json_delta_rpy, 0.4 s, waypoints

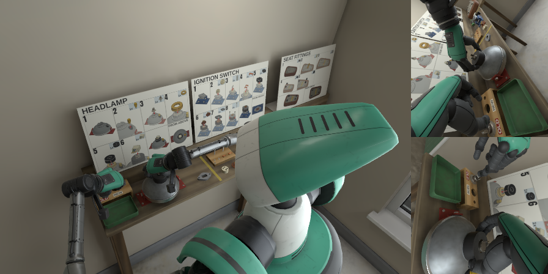R 511 -22 100, 23 -35 -91, 83 55 0, 51, tips 12 13 124, 23 78 125, 6 79 125, -10 43 56, -22 42 51. L 550 158 129, 42 -7 -90, 8 100 -4, 18, tips 15 -24 124, 15 -70 126, 7 -43 74, -10 -40 66, -22 -39 59. Base. Camera -73 428 901, 49 -60 -63, -75 -66 5

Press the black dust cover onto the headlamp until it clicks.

{"right": {"position": {"x": 0.3, "y": -2.0, "z": 2.8}, "rotation": {"roll": -0.2, "pitch": 0.9, "yaw": 0.2}, "grip": 0.38, "thumb": {"thumb_x": 6.4, "thumb_y": 38.5, "thumb_z": -10.0}, "index": {"index_x": -1.1, "index_y": -17.6, "index_z": -2.9}, "middle": {"middle_x": 0.1, "middle_y": -20.3, "middle_z": -5.7}, "ring": {"ring_x": 0.3, "ring_y": -0.2, "ring_z": 0.1}, "little": {"little_x": 0.7, "little_y": -0.7, "little_z": 0.4}}, "left": {"position": {"x": 2.0, "y": 0.0, "z": -0.8}, "rotation": {"roll": 0.0, "pitch": 0.1, "yaw": 0.0}, "grip": 0.18, "thumb": {"thumb_x": 0.4, "thumb_y": 0.4, "thumb_z": 0.0}, "index": {"index_x": 0.3, "index_y": 0.0, "index_z": -0.3}, "middle": {"middle_x": -0.1, "middle_y": -0.2, "middle_z": -0.3}, "ring": {"ring_x": 0.0, "ring_y": 0.1, "ring_z": -0.3}, "little": {"little_x": 0.1, "little_y": -0.1, "little_z": -0.2}}}
